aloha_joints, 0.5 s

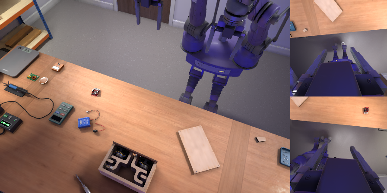R joints 23 7 46 4 81 -23, 363 -318 1208, 0 0 -100, 0 -100 0, 80. L joints -25 27 34 -4 81 26, 414 -8 1206, 0 0 -100, 0 -100 0, 80. Torso joints 238. Camera 1045 -37 1734, -52 -23 -82, -40 92 0
[-0.443, 0.465, 0.597, -0.073, 1.418, 0.448, 1.00, 0.394, 0.123, 0.795, 0.066, 1.414, -0.399, 1.00, 0.238]

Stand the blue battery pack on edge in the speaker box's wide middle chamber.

[-0.439, 0.458, 0.614, -0.069, 1.425, 0.444, 1.00, 0.391, 0.127, 0.800, 0.062, 1.422, -0.395, 1.00, 0.254]
